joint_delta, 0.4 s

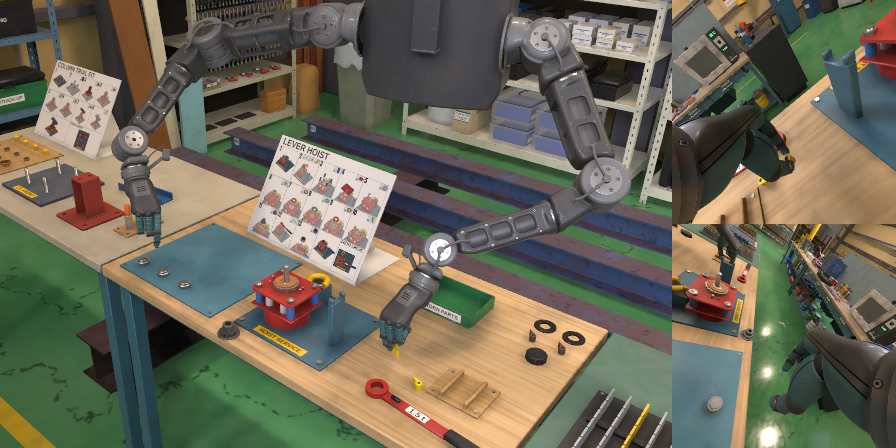R joints 8 81 -37 81 127 -43 -78, 436 -530 174, 0 0 -100, 70 72 0, 26, tips 15 18 124, 15 76 125, 6 43 74, -10 40 66. L joints 34 36 -80 96 10 -46 56, 450 72 57, 0 0 -100, -91 42 1, 2, tips 16 -35 124, 16 -59 125, 6 -45 63, -10 -43 56. Torso joints 607. Base. Camera 1581 371 947, -83 -32 -46, -37 93 2

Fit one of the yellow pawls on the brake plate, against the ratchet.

R500502500502501500501501t500500500i500501500m500500500r500500500 L562479491611559379468498t501492498i501509497m500500500r500501501 T499 B500500500
